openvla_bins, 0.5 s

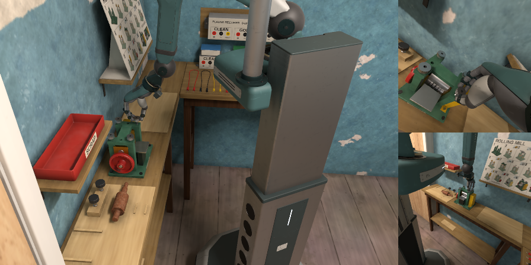R -235 -58 1290, -2 82 58, -99 -9 9, 15, tips 15 30 124, 25 60 126, 6 60 125. Base. Camera 890, 2 -81 -58

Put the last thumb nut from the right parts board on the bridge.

127 135 133 128 128 128 1 128 128 128 128 128 128 128 128 128 128 128 128
